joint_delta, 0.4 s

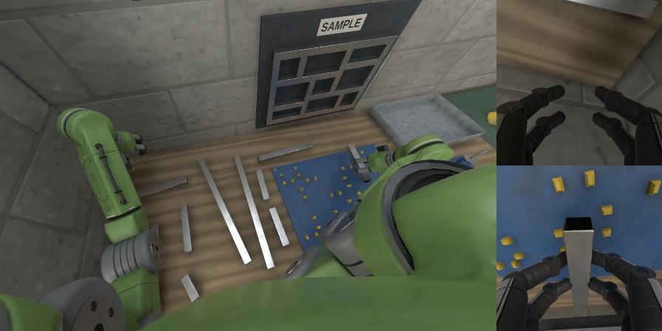R joints 64 -25 75 64 156 125 -4, 345 -548 71, 39 -5 -92, 13 99 0, 19, tips 18 -17 146, 18 18 146, -18 18 146, -18 -17 146. L joints 9 -17 80 64 40 -124 -41, 570 287 163, 43 13 -89, -28 96 0, 35, tips 18 25 147, 18 -25 147, -18 -25 147, -18 25 147. Torso joints 683. Base. Camera 99 -19 687, 51 -13 -85, -25 -97 0

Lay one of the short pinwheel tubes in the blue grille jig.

R566456531492493550334485t500519492i500474488m500474488r500525488 L500501499499499501500501t500500499i500500500m500500500r500500500 B500500500
